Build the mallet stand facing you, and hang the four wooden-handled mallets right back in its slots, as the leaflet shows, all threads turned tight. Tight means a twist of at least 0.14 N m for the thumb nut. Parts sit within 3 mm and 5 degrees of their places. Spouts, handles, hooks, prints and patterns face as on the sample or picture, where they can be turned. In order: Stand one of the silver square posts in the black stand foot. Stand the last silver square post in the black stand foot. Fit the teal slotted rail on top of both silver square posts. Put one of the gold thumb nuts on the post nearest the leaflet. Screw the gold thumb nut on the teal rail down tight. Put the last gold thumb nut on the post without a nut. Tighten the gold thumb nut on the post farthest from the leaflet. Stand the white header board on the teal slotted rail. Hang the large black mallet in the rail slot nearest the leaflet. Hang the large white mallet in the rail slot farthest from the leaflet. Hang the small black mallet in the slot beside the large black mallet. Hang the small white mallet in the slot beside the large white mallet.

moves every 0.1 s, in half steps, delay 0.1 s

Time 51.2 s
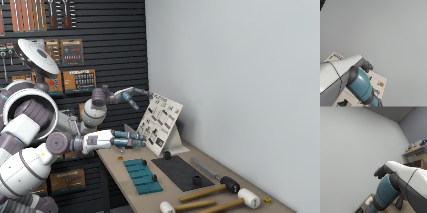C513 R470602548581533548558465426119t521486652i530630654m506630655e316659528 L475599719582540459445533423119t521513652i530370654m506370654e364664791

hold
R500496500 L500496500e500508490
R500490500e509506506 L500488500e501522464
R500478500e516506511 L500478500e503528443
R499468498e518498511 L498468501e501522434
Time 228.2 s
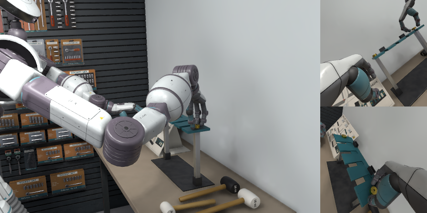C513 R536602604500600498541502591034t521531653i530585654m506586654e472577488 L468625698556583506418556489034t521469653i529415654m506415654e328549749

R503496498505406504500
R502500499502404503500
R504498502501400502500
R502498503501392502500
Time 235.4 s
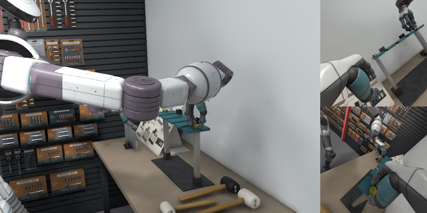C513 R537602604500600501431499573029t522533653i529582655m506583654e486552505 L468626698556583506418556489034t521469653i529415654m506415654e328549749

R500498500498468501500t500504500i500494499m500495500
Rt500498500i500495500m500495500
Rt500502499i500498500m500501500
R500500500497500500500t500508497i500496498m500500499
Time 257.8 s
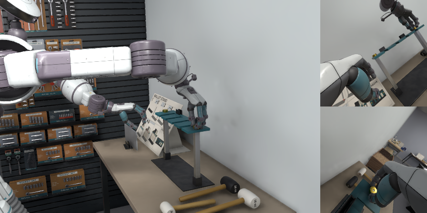C513 R537602605500600500551500414023t520535653i531580655m506579655e490525523 L468625697556583506418556490034t521469653i529415654m506415654e328549749

Ri499506500
Rt500497500
hold
R501500502500490500500t500501500
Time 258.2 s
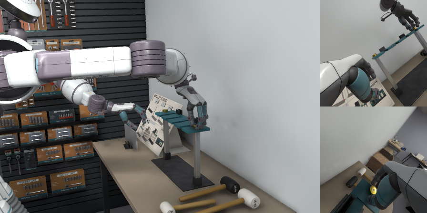C513 R537602605500600500551500414035t521530653i530586655m506586655e490525523 L468625698556583506418556489034t521469653i529415654m506415654e328549749

R501498502500472500500
R498496501501444502500e494478452
R497498500501416502500
R498498497501398502500e483476403
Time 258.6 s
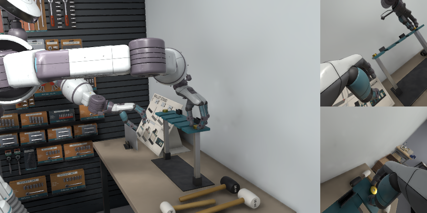C513 R537602606500600500572500430035t521531653i530586655m506586655e490524519 L468626698556583506418556489034t521469653i529415654m506415654e328549749

R498500497503392500500
R499498496503390500500e471488387
R498502497504390502500
R499498498504396502500e467498402
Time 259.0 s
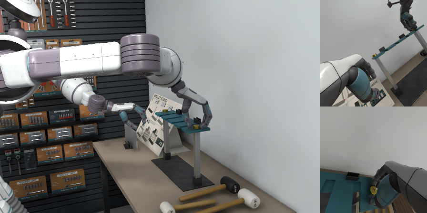C513 R537602605499600498600501506035t521531653i530586655m506586655e484520495 L468625697556583506418556490034t521469653i529415654m506415654e328549749

R499498498504404502500e471490424
R500498497506412501500e476484443
R500500497504422502500
R503500498504432502500
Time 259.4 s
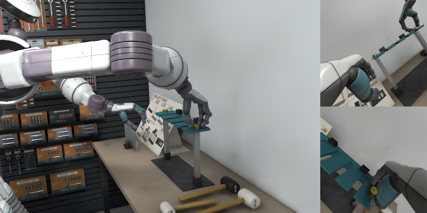C513 R536602605500600499581501558034t521531653i530586655m506586655e481518485 L468625698556583506418556490034t521469653i529415654m506415654e328549749

R502502499502436503500
R503500498504438502500e498510494
R502500499504440502500
R503498500503440500500e503554498
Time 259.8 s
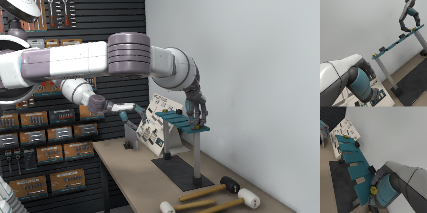C513 R537602605500600500544500590034t521531653i530586655m506586655e479520482 L468625698556583506418556490034t521469653i529415654m506415654e328549749

R501502502501438502500e506590505
R502502499500432503500e509608518
R503498500501426502500e512604536
R502504499501416502500e517604560
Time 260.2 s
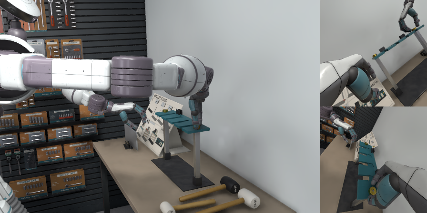C513 R537601604500600499500501600034t521531653i530586655m506586655e481538485 L468625698556583506418556490034t521469653i529415654m506415654e328549749

R500506500500404503500e524582587
R501502502500410503500t500503500i500496500m500496500
R501500504500430503500t500507500i500494500m500495500
R501500502498458501500i500494500m500494500
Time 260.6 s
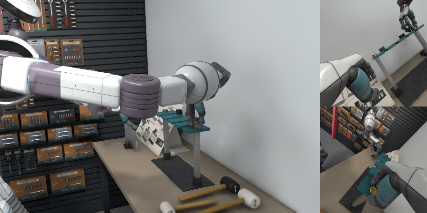C513 R537602604500600501445499583029t521533653i530583655m506583655e485550499 L468626698556583506418556489034t521469653i529415654m506415654e328549749

R499500498497480502500i500494500m500494500
Rt500499500i500495500m500494500
Rt500502499i500497499m500500499
Rt501506498i500496498m500500499
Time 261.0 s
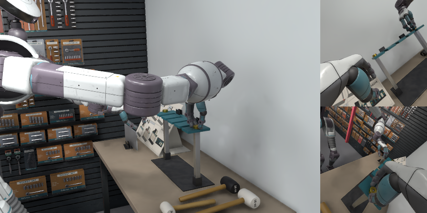C513 R537602604499600500437500578021t521536653i530578655m506577655e486550503 L468625697556583506418556490034t521469653i529415654m506415654e328549749

R500500500500506500500
R500500500499530498500i500496499
R500500500499558498500e482492439
R497498500500580500500m500499500
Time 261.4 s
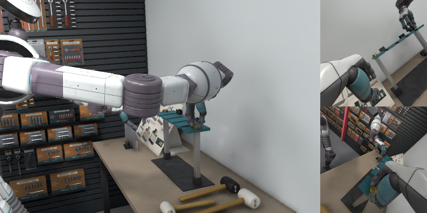C513 R537603604499600498454501589019t521538652i530578654m506577654e484549498 L468626698556583506418556489034t521469653i529415654m506415654e328549749

R497498500502592499500t501507499i500495499e476450411
R496502501502590499500t501508498i500493498m500498499e480420423
R498500501502580499500t501509498i500493498m500498499e483416440
R498500501502570499500t501510498i499492498m501497499
